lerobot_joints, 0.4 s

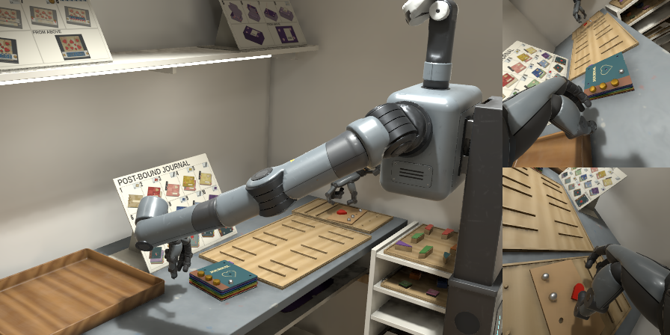R joints 22 72 -65 48 -17 46 75, 502 -538 54, 3 4 -100, 80 60 5, 30, tips 17 14 108, 27 78 110, 6 44 75, -13 40 66. L joints 43 47 -54 37 -62 68 77, 601 309 84, 0 0 -100, -18 98 0, 29, tips 17 -24 124, 26 -70 125, 6 -70 124, -13 -40 67. Torso joints 777. Base. Camera -353 1505 806, 50 -82 -27, -85 -53 3
{"right_j1.pos": 22.4, "right_j2.pos": 71.7, "right_j3.pos": -64.6, "right_j4.pos": 48.1, "right_j5.pos": -16.7, "right_j6.pos": 45.9, "right_j7.pos": 74.5, "right_grip.pos": 31, "right_thumb_x.pos": 17.1, "right_thumb_y.pos": 14.4, "right_thumb_z.pos": 108.3, "right_index_x.pos": 26.8, "right_index_y.pos": 78.5, "right_index_z.pos": 109.9, "right_middle_x.pos": 5.6, "right_middle_y.pos": 43.6, "right_middle_z.pos": 75.0, "right_ring_x.pos": -13.1, "right_ring_y.pos": 40.2, "right_ring_z.pos": 66.3, "left_j1.pos": 43.2, "left_j2.pos": 47.4, "left_j3.pos": -53.5, "left_j4.pos": 37.2, "left_j5.pos": -62.4, "left_j6.pos": 68.5, "left_j7.pos": 77.3, "left_grip.pos": 31, "left_thumb_x.pos": 16.5, "left_thumb_y.pos": -23.9, "left_thumb_z.pos": 123.6, "left_index_x.pos": 25.6, "left_index_y.pos": -69.7, "left_index_z.pos": 124.8, "left_middle_x.pos": 5.6, "left_middle_y.pos": -70.0, "left_middle_z.pos": 124.5, "left_ring_x.pos": -13.1, "left_ring_y.pos": -40.3, "left_ring_z.pos": 66.9, "t1.pos": 777.5, "forward.pos": 0.0, "left.pos": 0.0, "turn_left.pos": 0.0}

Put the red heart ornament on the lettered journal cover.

{"right_j1.pos": 22.7, "right_j2.pos": 70.8, "right_j3.pos": -64.9, "right_j4.pos": 46.7, "right_j5.pos": -16.7, "right_j6.pos": 46.2, "right_j7.pos": 74.1, "right_grip.pos": 32, "right_thumb_x.pos": 17.2, "right_thumb_y.pos": 14.0, "right_thumb_z.pos": 109.0, "right_index_x.pos": 26.7, "right_index_y.pos": 78.0, "right_index_z.pos": 109.9, "right_middle_x.pos": 5.6, "right_middle_y.pos": 43.7, "right_middle_z.pos": 75.3, "right_ring_x.pos": -13.2, "right_ring_y.pos": 40.2, "right_ring_z.pos": 66.4, "left_j1.pos": 43.3, "left_j2.pos": 47.3, "left_j3.pos": -53.5, "left_j4.pos": 37.1, "left_j5.pos": -62.4, "left_j6.pos": 68.5, "left_j7.pos": 77.3, "left_grip.pos": 31, "left_thumb_x.pos": 16.6, "left_thumb_y.pos": -24.0, "left_thumb_z.pos": 123.7, "left_index_x.pos": 26.1, "left_index_y.pos": -70.3, "left_index_z.pos": 124.8, "left_middle_x.pos": 5.6, "left_middle_y.pos": -70.3, "left_middle_z.pos": 125.1, "left_ring_x.pos": -13.3, "left_ring_y.pos": -40.0, "left_ring_z.pos": 66.3, "t1.pos": 777.4, "forward.pos": 0.1, "left.pos": 0.0, "turn_left.pos": 0.0}
